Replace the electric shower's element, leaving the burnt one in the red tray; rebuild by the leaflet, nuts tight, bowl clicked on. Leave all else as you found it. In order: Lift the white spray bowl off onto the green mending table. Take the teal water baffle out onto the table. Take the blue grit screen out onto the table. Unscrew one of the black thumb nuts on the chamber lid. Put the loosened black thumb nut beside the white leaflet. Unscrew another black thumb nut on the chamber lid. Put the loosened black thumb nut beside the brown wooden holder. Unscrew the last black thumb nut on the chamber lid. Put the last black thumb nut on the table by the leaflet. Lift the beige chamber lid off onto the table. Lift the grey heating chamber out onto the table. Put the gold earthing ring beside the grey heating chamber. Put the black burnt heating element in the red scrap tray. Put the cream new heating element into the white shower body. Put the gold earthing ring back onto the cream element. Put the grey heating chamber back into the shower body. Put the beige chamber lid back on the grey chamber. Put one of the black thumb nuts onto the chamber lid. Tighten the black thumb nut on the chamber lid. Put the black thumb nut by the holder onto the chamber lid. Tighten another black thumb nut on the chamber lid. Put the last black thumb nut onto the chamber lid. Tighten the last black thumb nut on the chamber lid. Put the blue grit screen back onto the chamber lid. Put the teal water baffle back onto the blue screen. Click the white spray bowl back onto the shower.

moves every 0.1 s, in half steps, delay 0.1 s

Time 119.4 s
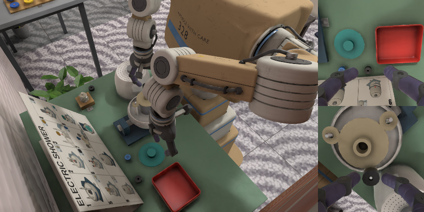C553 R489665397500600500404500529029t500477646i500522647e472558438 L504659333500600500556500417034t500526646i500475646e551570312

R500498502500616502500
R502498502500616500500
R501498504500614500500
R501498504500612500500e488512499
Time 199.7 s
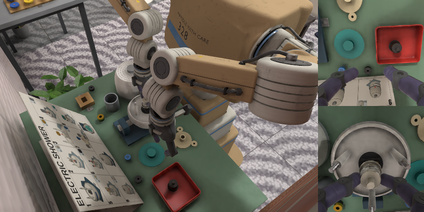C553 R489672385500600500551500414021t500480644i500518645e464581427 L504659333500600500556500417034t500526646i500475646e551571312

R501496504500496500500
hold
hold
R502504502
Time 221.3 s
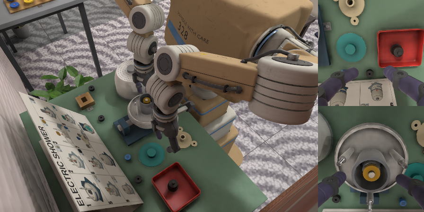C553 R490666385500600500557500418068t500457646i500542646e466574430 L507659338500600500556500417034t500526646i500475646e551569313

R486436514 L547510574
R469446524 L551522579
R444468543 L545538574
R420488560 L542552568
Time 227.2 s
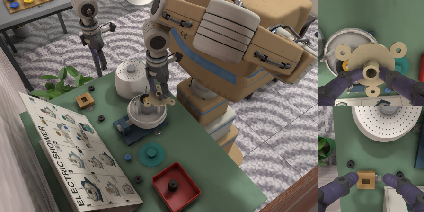C553 R446659417500600500556500417033t500475646i500524647e445570468 L498656380501600499557499418014t500516645i500485645e531565341

L469520520502502502500
L487514506
Lt500483493i500525488
Lt500489496i500516494
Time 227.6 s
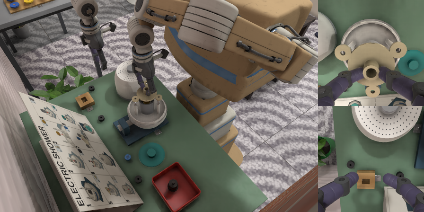C553 R446659417500600500556500417033t500475646i500524647e445569468 L489659386501600500556499417014t500516645i500485645e525568349

Lt500492498i500512496
Lt500492497
hold
L504498499
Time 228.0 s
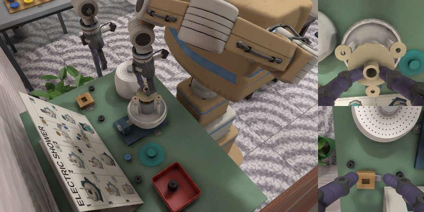C553 R446659418500600500556500417033t500475646i500524647e445569468 L489659386500600500556500417015t500517646i500485646e525568349

hold
L504498499
hold
hold
L502504498
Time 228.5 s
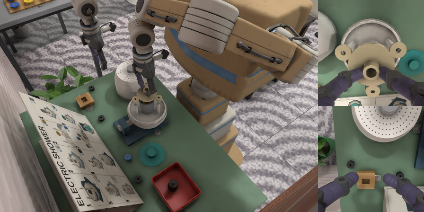C553 R446659417500600500556500417033t500475646i500524647e445569468 L490659385500600500556500417015t500517645i500485646e526568349

L500510496
L500510496
L502508498
hold
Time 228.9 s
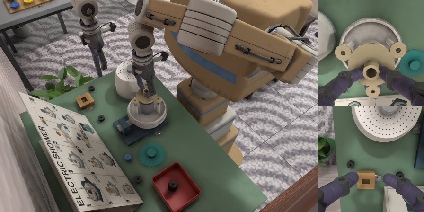C553 R446659417500600500556500417033t500475646i500524647e445569468 L489662385500600500556500417015t500517645i500485646e525570348

hold
hold
L502506498
L502514498
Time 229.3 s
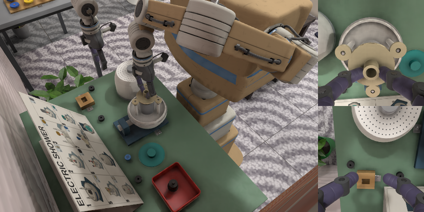C553 R446659418500600500556500417033t500475646i500524647e445569468 L489662385500600500556500417015t500517645i500485646e525570348

L502516500
L504512500
L504506500
hold
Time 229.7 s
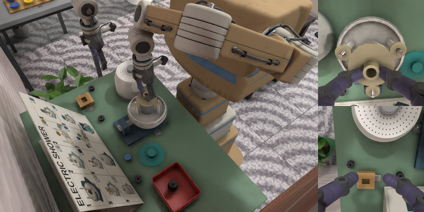C553 R446659417500600500556500417033t500475646i500524647e445569468 L489666385500600500556500417015t500517645i500485646e523572348

Lt500489496i500516494
Lt500487495i500519492
Lt500489496i500516494
Lt500496499i500505498
Lt500501500i500499500
Lt500503500i500496500
Lt500505500i500495500
Lt500508500i500491500
Lt500506500i500493500
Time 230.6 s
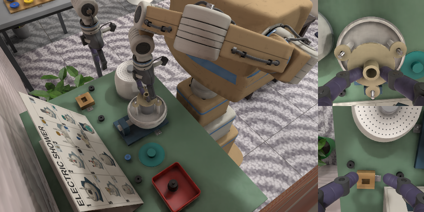C553 R446659417500600500556500417033t500475646i500524647e445569468 L489666385500600500556500417022t500520646i500482646e523573348

Lt500503500
hold
hold
R502498482 L502482500
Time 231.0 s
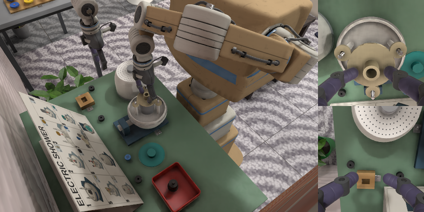C553 R446659417500600500556500417033t500475646i500524647e445569468 L489666385500600500556500417034t500526646i500475646e523573348

R499500460 L502464498
R497504431 L504448497
R497512413 L507440489
R496530405 L515456460
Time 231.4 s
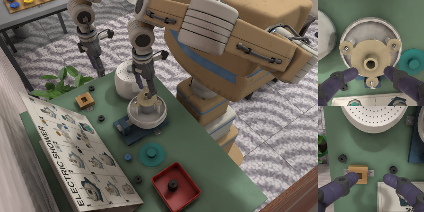C553 R445661404501600501556500417033t500475646i500524647e447572455 L489656384500600500556500417034t500526646i500475646e527567347

R494550406 L523478426
R496574419 L528492405e541488429
R497592441 L531496397e547492429
R500598468 L533498399e549498432
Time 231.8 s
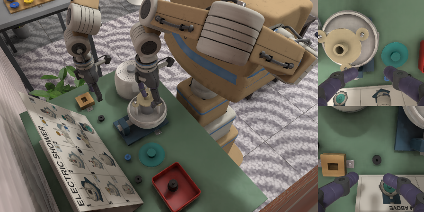C553 R444676387501600501556501417033t500475646i500524647e452584437 L494654366500600500556501417034t500526646i500475646e536564333

R500596486 L531498399e549502434
R500572496 L530498403e548502441
R502552502 L530502403e547504447
R502526502 L527504411e542508457
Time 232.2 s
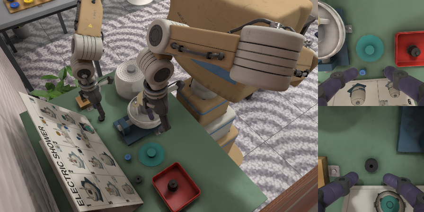C553 R444692385500600501556501417033t500475646i500524647e452595433 L501654344500600501556501417034t500526646i500475646e547564320

L524506422e535512464
L514518451e515516478
L506526483
L500518500
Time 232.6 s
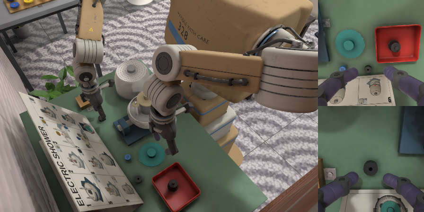C553 R444694385500600501556500417033t500475646i500524647e452596433 L504657332500600501556500417034t500526646i500475646e552566314

hold
hold
hold
hold
hold
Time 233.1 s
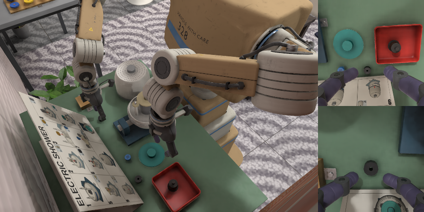C553 R443694385500600500556500417033t500475646i500524647e452596433 L504659332500600500556500417034t500526646i500475646e551568314

R501498504
R501498506 L499496506
hold
hold
L502498502
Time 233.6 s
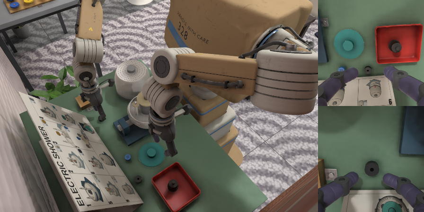C553 R443694385500600500556500417033t500475646i500524647e452596433 L504659333500600500556500417034t500526646i500475646e551568314

hold
R502506502 Lt500498500i500503500
R502522500 Lt500493498i500510497
R502532500 Lt500497499i500504499
R502536500 Lt500502501i500498501
R502526502
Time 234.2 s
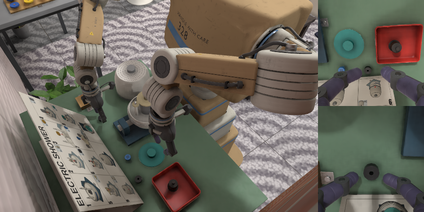C553 R443698385500600501556501417033t500475646i500524647e452600432 L504659333500600500556500417023t500521644i500481644e551568314

R501510504
hold
hold
R502498502
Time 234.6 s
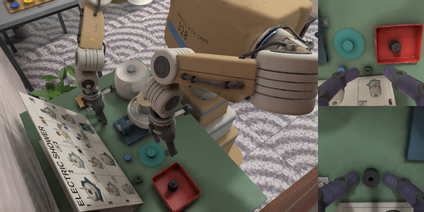C553 R444702385500600500556500417033t500475646i500524646e452602432 L504659333500600500556500417032t500525646i500476646e551568314

Rt500511500i500490500 Li500499500
Rt500503499i500496499
Rt500507498i500488497
Rt500511496i500481493
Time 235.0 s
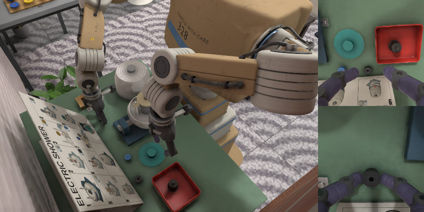C553 R444702385500600500556500417021t500480645i500518646e452603432 L504659332500600500556500417033t500525646i500476646e551568314

Rt500513496i500481493
Ri500484494
hold
Ri500484494
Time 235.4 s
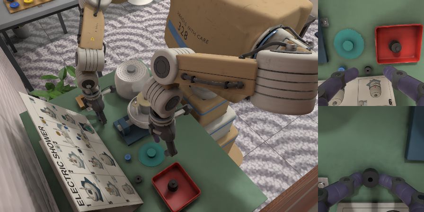C553 R444702385500600500556500417018t500482645i500516645e452603432 L504659333500600500556500417033t500525646i500475646e551568314

hold
R502486502
R502468502
R501444504
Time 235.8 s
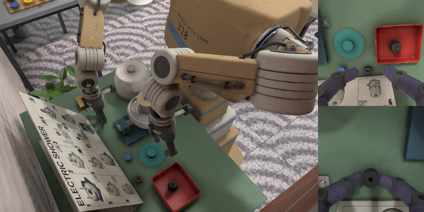C553 R444700385500600500556500417018t500482645i500516645e452602432 L504659333500600500556500417033t500525646i500475646e551568314

R501420504
R501402504500500500500
R504390502
R510402503500476500500
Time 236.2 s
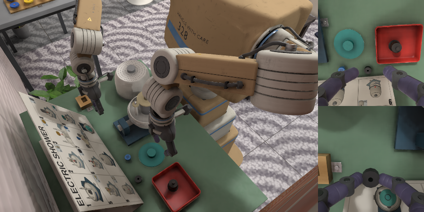C553 R444683385500600500556500417018t500482645i500516645e451591435 L504659333500600500556500417033t500525646i500475646e551568314

R513428506500436500500 L502498502500500502500
R515450508502408498500
R517458508502396498500
R523462507500394500500
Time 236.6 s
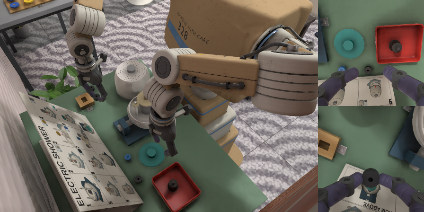C553 R446668386500600500589500454018t500482645i500516645e454579438 L504659333499600500556500417033t500525646i500475646e551568314

R527464509500392500500
R529468510502392500500e528458503
R533474510502392500500e530458504
R537476513500390500500
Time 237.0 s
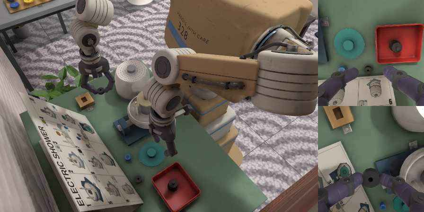C553 R452661387499600500594501533018t500482645i500516645e459570440 L504659333499600500556500417033t500525646i500475646e551568314

R537480513500394498500
R539484513500392498500
R541486513500392500500e516482504
R541488513500392500500e516482504
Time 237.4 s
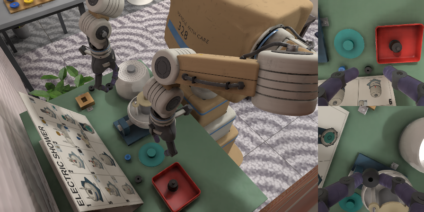C553 R460658389500600500541500591018t500482645i500516645e464562441 L504659333499600500556500417033t500525646i500475646e551568314

R541492513500394498500e522480501
R543494513500390498500
R543496513500390500500
R541496513500392500500e514490500
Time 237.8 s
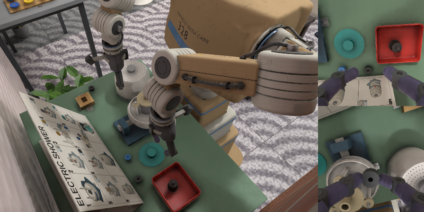C553 R469657392500600500463500593018t500482645i500516645e469557442 L504659333499600500556500417033t500525646i500475646e551568314

R541498513500392500500e512492500
R541498511500392498500
R541498513500394498500
R543498513500390498500e512494500
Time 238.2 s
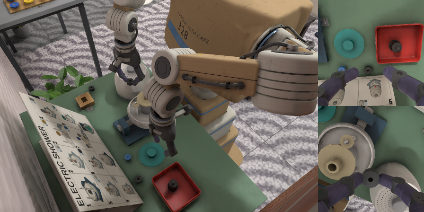C553 R478657394500600500404500527018t500482645i500516645e475553443 L504659332499600500556500417033t500525646i500475646e551568314

R541496513500392500500e512494500
R539500513500394500500e521492497
R539506513500392500500e527492491
R531516510500404498500e522498487
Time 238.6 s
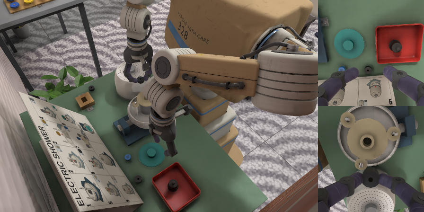C553 R487657396499600500413499450018t500482645i500516645e480551442 L504659333499600500556500417033t500525646i500475646e551568314

R517526506500426498500e510508481
R507524505500456500500
R501510504500482500500
hold
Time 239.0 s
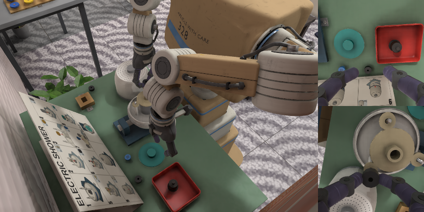C553 R489662397500600500437500422018t500482645i500516645e482552439 L504659332499600500556500417033t500525646i500475646e551568314

R500498502
hold
R500502502
R500506502498500500500e486510496
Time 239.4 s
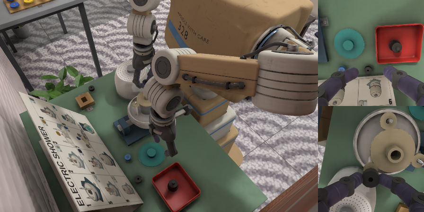C553 R489662397500600500437500422018t500482645i500516645e481552439 L504659332499600500556500417033t500525646i500475646e551568314

R498510502e481514494
R498510504e481516494
R500506504e487512494
R502502502
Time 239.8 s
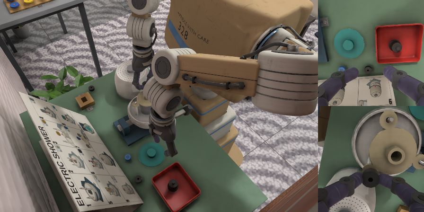C553 R489665397500600500437500422018t500482645i500516645e478554438 L504659332499600500556500417033t500525646i500475646e551568314

hold
hold
hold
R500504504
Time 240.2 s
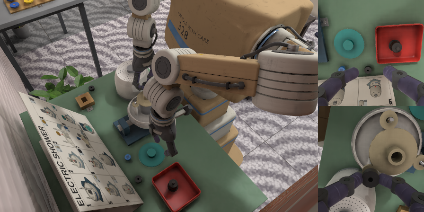C553 R489665397500600500437500422018t500482645i500516645e478555438 L504659332499600500556500417033t500525646i500475646e551568314

R500510504
R502510502
hold
hold
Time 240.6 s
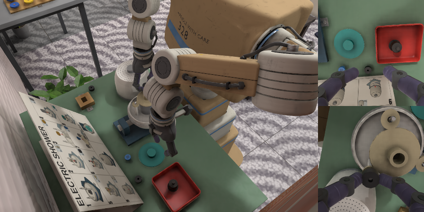C553 R489666397500600500437500422018t500482645i500516645e478556437 L504659332499600500556500417033t500525646i500475646e551568314

R500500502500546500500
R502500502500594500500
R502500502500614500500
R502500502498616500500
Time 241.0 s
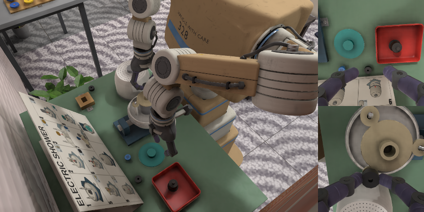C553 R489666397500600500406500465018t500482645i500516645e474557437 L504659332499600500556500417033t500525646i500475646e551568314

R502500502498616500500e482512500
R502500502500614500500
R502500502500618500500
R502500500500616500500
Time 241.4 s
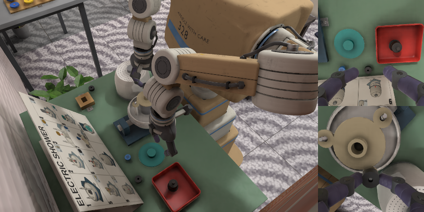C553 R489667397500600500407500538018t500482645i500516645e472559437 L504659333499600500556500417033t500525646i500475646e551568314

R502500500500618500500e486516496
R502500500500616500500
R502500500500616500500 L502496502
R502500500500616500500
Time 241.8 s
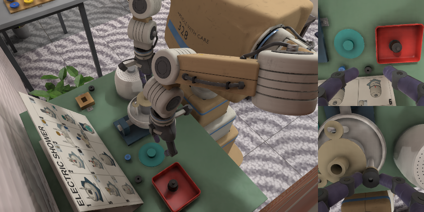C553 R489667397500600500478500598018t500482645i500516645e467563437 L504659333499600500556500417033t500525646i500475646e551568314

R500500500500614500500e486516496
R500500500500616500500
R500500500500616500500
R500500500500616500500
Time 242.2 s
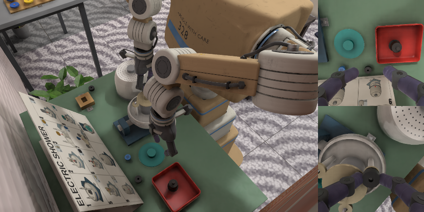C553 R489667397500600500559500581018t500482645i500517646e464567437 L504659333499600500556500417033t500525646i500475646e551568314

R500500500500614500500e490516497
R500500500500616500500
R500500500500618500500
R498500502500618500500
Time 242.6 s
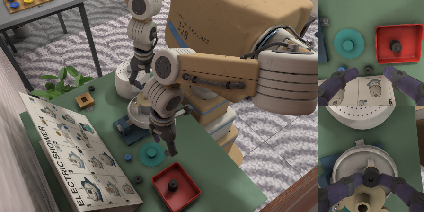C553 R489667396500600500600500509018t500482645i500517646e462570436 L504659333499600500556500417033t500525646i500475646e551568314

R498500502500616500500e488516499
R500500502500616500500
R500500502500618500500
R498500502500606500500
